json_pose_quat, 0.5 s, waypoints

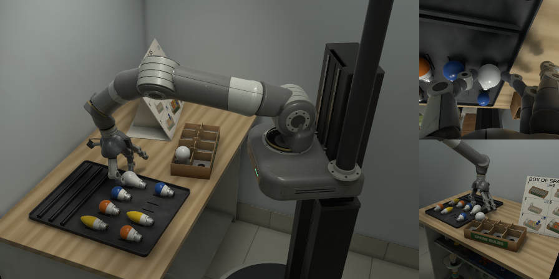R 554 -241 48, -25 8 -97, -39 -92 2, 47, tips 0 -36 175, 30 109 169, 0 35 178, -30 110 169. Base. Camera 455 1196 1160, -11 -82 -56, -99 12 3
{"arm": {"position": [0.554, -0.241, 0.048], "rotation": [0.016, -0.971, 0.200, 0.130], "gripper": 0.047, "thumb": [0.000, -0.036, 0.175], "index": [0.030, 0.109, 0.169], "middle": [0.000, 0.035, 0.178], "ring": [-0.030, 0.110, 0.169]}, "base": [0.000, 0.000, 0.000]}

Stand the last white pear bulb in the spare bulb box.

{"arm": {"position": [0.543, -0.243, 0.086], "rotation": [0.026, -0.980, 0.170, 0.102], "gripper": 0.032, "thumb": [0.000, -0.028, 0.174], "index": [0.030, 0.100, 0.175], "middle": [0.000, 0.023, 0.176], "ring": [-0.030, 0.098, 0.175]}}
